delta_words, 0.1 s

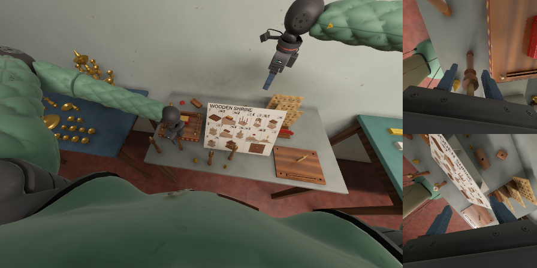R 280 359 471, 0 100 0, 52 0 85, 79. L -135 672 371, 0 100 0, 52 0 86, 51. Base. Head 9 59. Camera 1590, 0 86 51, 100 0 0

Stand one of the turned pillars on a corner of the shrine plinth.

R right 0 L up 1 close 40 B500500500
